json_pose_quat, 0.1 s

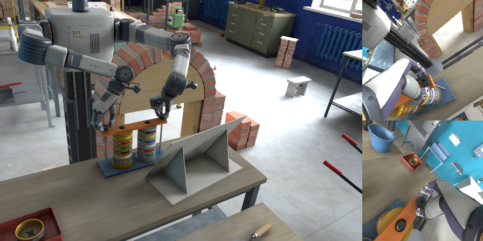R 540 -59 219, 0 0 -100, 31 -95 0, 30, tips 15 23 125, 24 69 125, 6 68 126, -10 43 56, -22 42 51. L 540 199 218, 0 -1 -100, 100 1 0, 30, tips 16 -24 124, 24 -69 126, 6 -68 125, -10 -43 56, -22 -42 51. Base. Camera 1554 -395 856, -72 50 -49, 52 85 10
{"right": {"position": [0.540, -0.059, 0.219], "rotation": [0.001, -0.987, -0.159, -0.002], "gripper": 0.030, "thumb": [0.015, 0.023, 0.125], "index": [0.024, 0.069, 0.125], "middle": [0.006, 0.068, 0.126], "ring": [-0.010, 0.043, 0.056], "little": [-0.022, 0.042, 0.051]}, "left": {"position": [0.540, 0.199, 0.218], "rotation": [0.001, 0.703, 0.711, -0.005], "gripper": 0.030, "thumb": [0.016, -0.024, 0.124], "index": [0.024, -0.069, 0.126], "middle": [0.006, -0.068, 0.125], "ring": [-0.010, -0.043, 0.056], "little": [-0.022, -0.042, 0.051]}, "base": [0.000, 0.000, 0.000]}

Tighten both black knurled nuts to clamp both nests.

{"right": {"position": [0.540, -0.060, 0.219], "rotation": [0.000, -0.986, -0.167, 0.000], "gripper": 0.043, "thumb": [0.015, 0.017, 0.125], "index": [0.024, 0.075, 0.125], "middle": [0.006, 0.076, 0.126], "ring": [-0.010, 0.042, 0.058], "little": [-0.022, 0.041, 0.053]}, "left": {"position": [0.541, 0.200, 0.218], "rotation": [-0.001, 0.698, 0.716, -0.001], "gripper": 0.041, "thumb": [0.015, -0.019, 0.124], "index": [0.023, -0.075, 0.126], "middle": [0.006, -0.074, 0.125], "ring": [-0.010, -0.042, 0.059], "little": [-0.021, -0.040, 0.054]}}
